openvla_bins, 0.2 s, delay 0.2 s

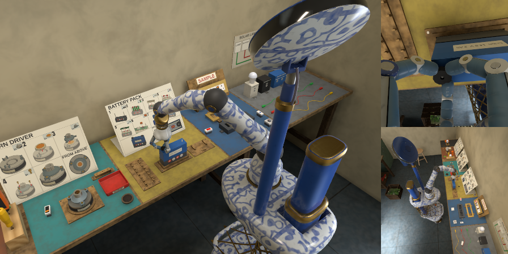R -140 115 1499, -1 79 62, 100 3 -2, 18, tips 0 -18 131, 13 2 130, -13 13 131. Base. Camera 1138, 0 -78 -62

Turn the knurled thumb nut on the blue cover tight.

128 128 128 128 128 128 45 128 124 128 131 130 128 125 129 128 128 128 128
